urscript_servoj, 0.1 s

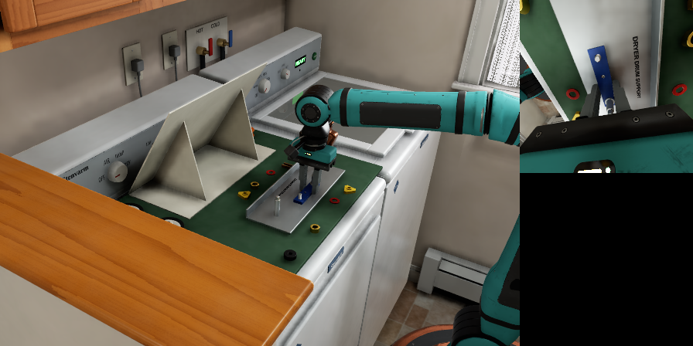R joints -10 -10 108 0 82 97, 548 89 34, 0 0 -100, 100 5 0, 23. Camera 56 1133 743, 45 -73 -51, -84 -54 3
servoj([-0.1814, -0.1685, 1.8806, -0.0021, 1.4301, 1.6982])
rq_move(201)

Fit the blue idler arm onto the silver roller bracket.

servoj([-0.1803, -0.1677, 1.8819, -0.0021, 1.4291, 1.6971])
rq_move(171)
